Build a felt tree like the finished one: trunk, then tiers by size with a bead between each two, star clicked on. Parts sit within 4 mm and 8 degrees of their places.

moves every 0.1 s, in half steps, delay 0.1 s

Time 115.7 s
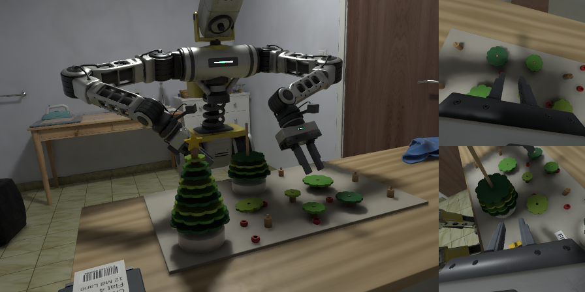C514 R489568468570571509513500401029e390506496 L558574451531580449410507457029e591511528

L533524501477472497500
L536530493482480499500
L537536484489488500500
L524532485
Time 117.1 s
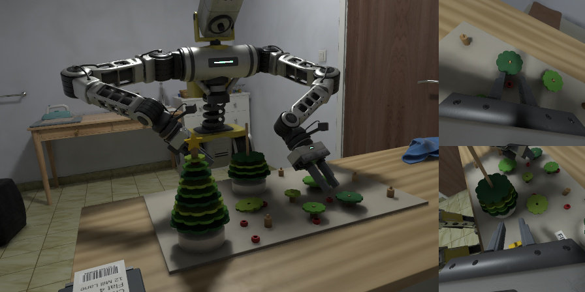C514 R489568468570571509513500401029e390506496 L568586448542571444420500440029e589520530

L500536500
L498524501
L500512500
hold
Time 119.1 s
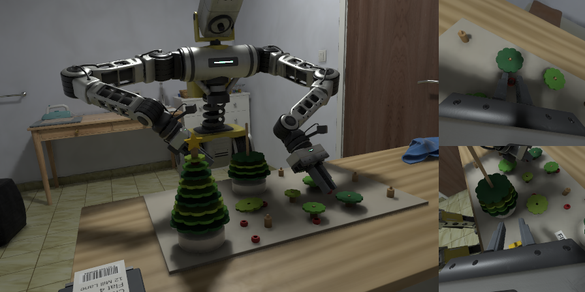C514 R489568468570571509513500401029e390506496 L567585450542571443420500440018e589521530

L465428552500512500500e534460514
L460434560500512500500e529460512
L457438564502514499500
R500500500500502500500 L453438563502514499500
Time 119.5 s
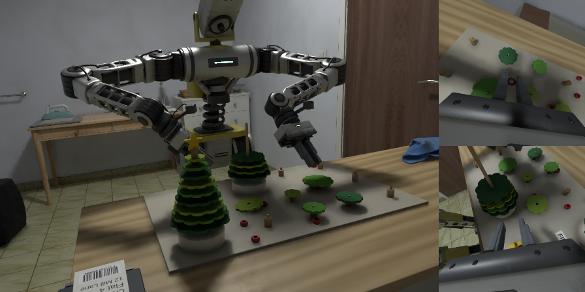C514 R489568468570571509513500401029e390507496 L559570461536571439414500448018e596513533

L447438559500514500500
L440440554500516500500
L433442548500516500500
L427444542500516500500e474474474
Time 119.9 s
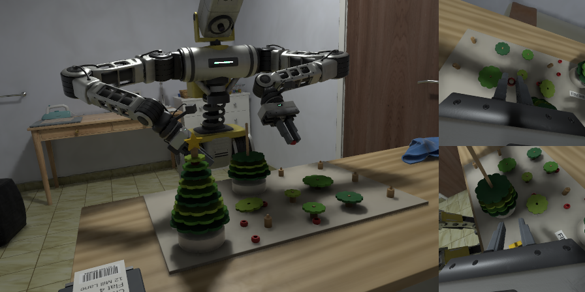C514 R489568468570571508512500401029e390507497 L547556474529571435409500459018e599507534

L422446535500516500500e462468466
L417450531502516499500e451474462
L415452525502516499500e444476461
L416454522500516500500e441452464
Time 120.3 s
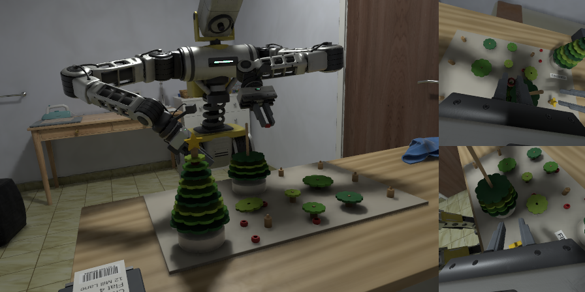C514 R489568468570571508512500401029e390506497 L529544482521571433405500470018e591501527

L428462520500514500500e449454472
L445472514500510500500e459472480
L471492504
L491510495
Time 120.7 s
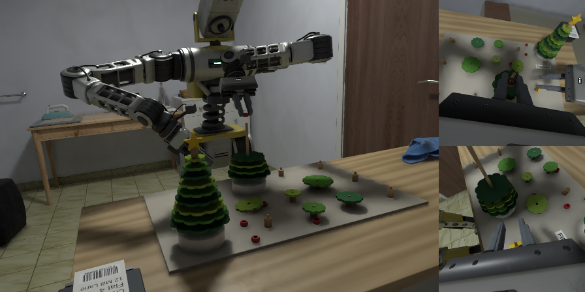C514 R489568468570571508512500401029e390507497 L515537485515571431402500479018e580493520

L500512494
hold
hold
L503502488
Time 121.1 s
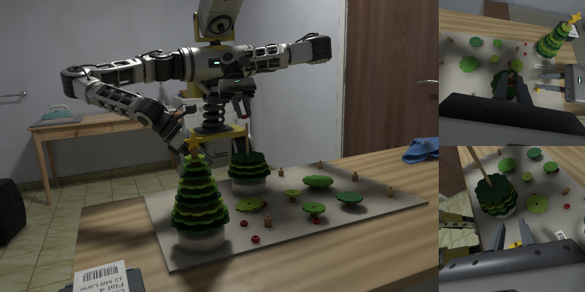C514 R489568468570571508512500401029e390507497 L515539484515571431402500479018e579494520

L506504474
L507504471
L505506476
L502512488
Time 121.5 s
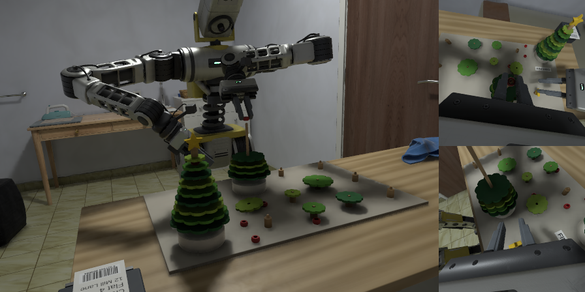C514 R489568468570571508512500401029e390507497 L516539479515571431402500479018e579494520

L499520498
L500536500
L500552500
L500568500
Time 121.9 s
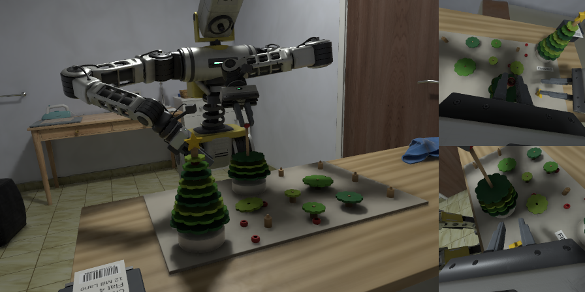C514 R489568468570571508512500401029e390507497 L516546478515571431402500479018e579497520

L500578500
L500574500
L500562500
L500540500
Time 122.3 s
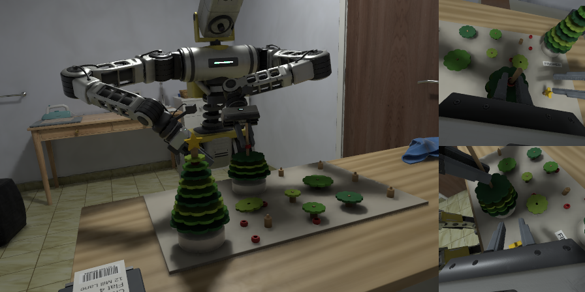C514 R489568468570571508512500401029e390507497 L516562478515571431402500479018e578506520

L500518500500502500511
L501506502
L500502500500500500500
L500500500
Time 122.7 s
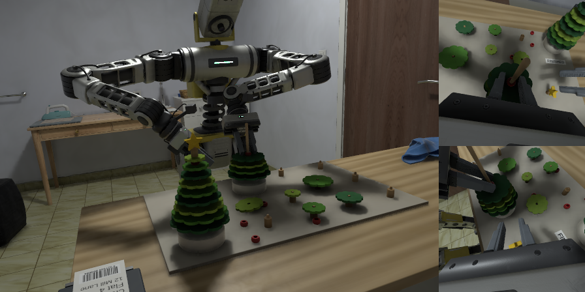C514 R489568468570571508512500401029e390507497 L516566479515571431402500480029e578509520

hold
hold
hold
L498488501e501484497
L499476507
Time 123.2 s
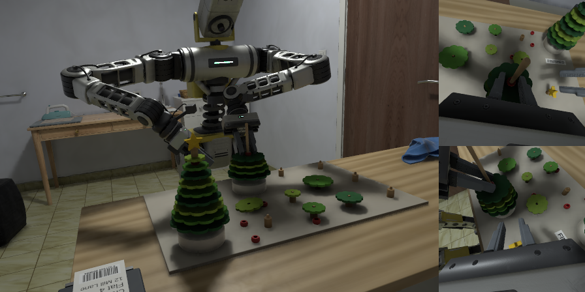C514 R489568468570571508512500401029e390507497 L516565479515571431402500479029e578509520

L496468528
L497460545500502500540
L508436529500508500540
L522416506500512500540
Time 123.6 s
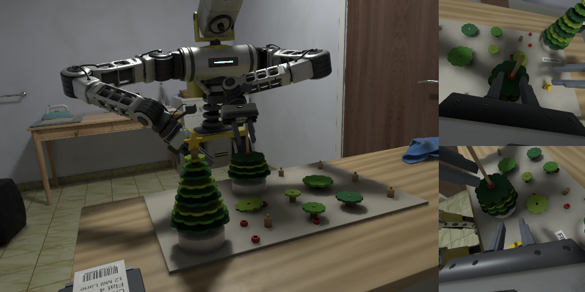C514 R489568468570571508512500401029e390506497 L516557485513571431402500481050e579505520

L535408491500518500528
L546414485500522500500
L558436482500528500500
L566462481500534500500e594472588
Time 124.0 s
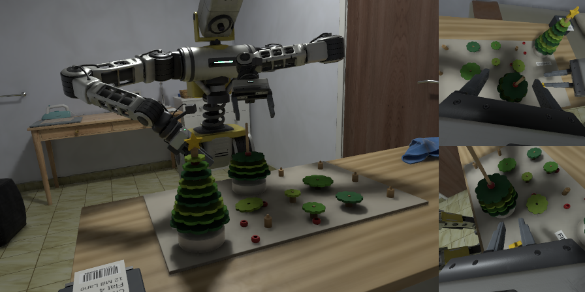C514 R489568468570571508512500401029e390506497 L524538483503570429400500496093e592494527

L571482479500536500500
L571494479502536499500
L572504480500536500500
L571514483500536500500
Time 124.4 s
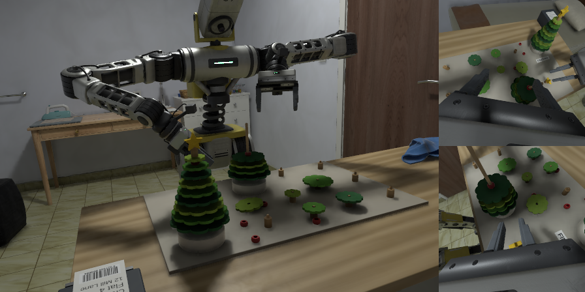C514 R489568468570571508512500401029e390507497 L540535478484571431403500523093e610491548

R500500500 L571530483500534500500
L568546482500534500500
L560566483500530500500e516520537
L549582488497526499500e507524517
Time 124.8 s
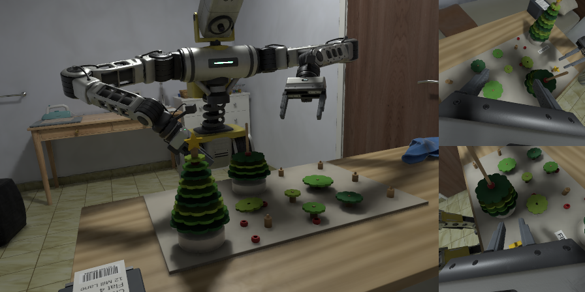C514 R489568468570571508512500401029e390507497 L555543475467571438411499546093e618495563

L535594491497520499500
L527598493499514498500
L520598496499510498500
L516598497500508500500
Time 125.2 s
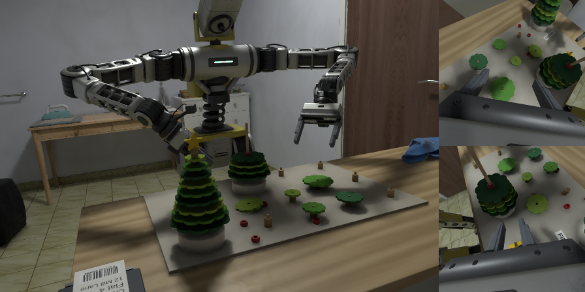C514 R489568468570571508512500401029e390506497 L563563473459571442418500558093e619502565

L514584498500508500500
L510564498
L504542498
L499526498500502500500
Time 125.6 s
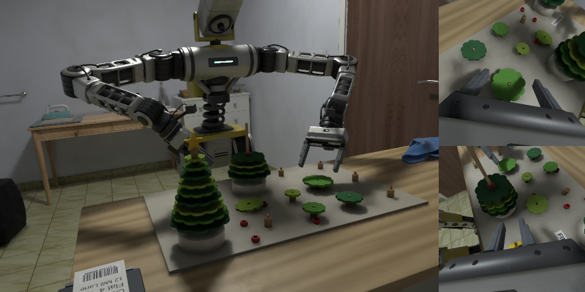C514 R489568468570571508512500401029e390506497 L565580472456570444421500561093e617511563

hold
hold
L500500500
L500500500
L500502500500500500497
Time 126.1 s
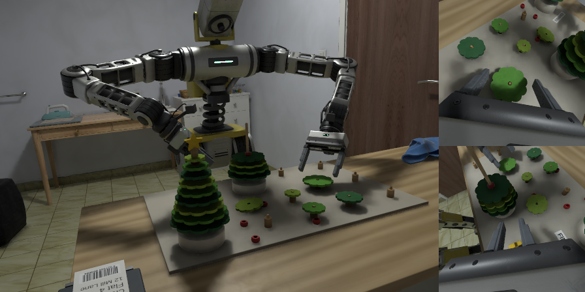C514 R489568468570571508512500401029e390506497 L565582472456570444422500562093e616513562

L500514500500500500496
L500528500
L500532500502498499497e495506487
L500528500
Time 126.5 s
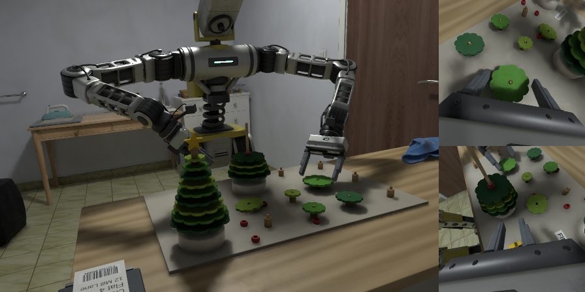C514 R489568468570571508512500401029e390506497 L565586472456571444421500562086e616515562

L500516500500500500497
hold
L502500499500500500497
L500500500
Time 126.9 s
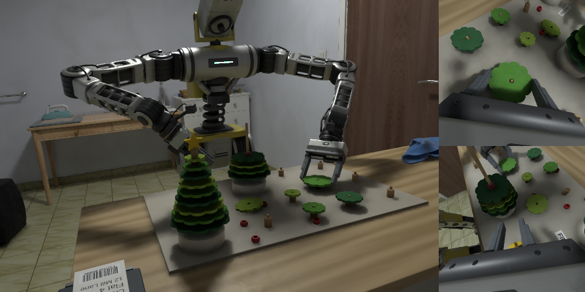C514 R489568468570571508512500401029e390507497 L565589472456571444421500562082e615516560

hold
L500500500500500500497
L500498500
L500494500
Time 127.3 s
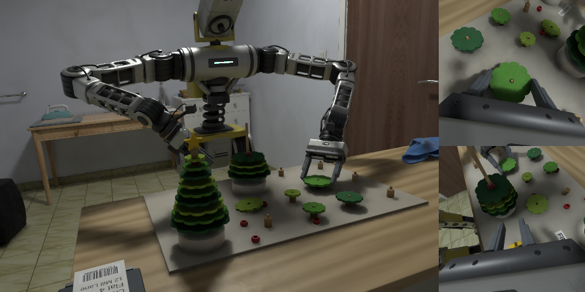C514 R489568468570571508512500401029e390507497 L565589472456571444421500562079e615515560

L500488500
L498480501500500500497
L493462503500502500496
L484446504500508500508
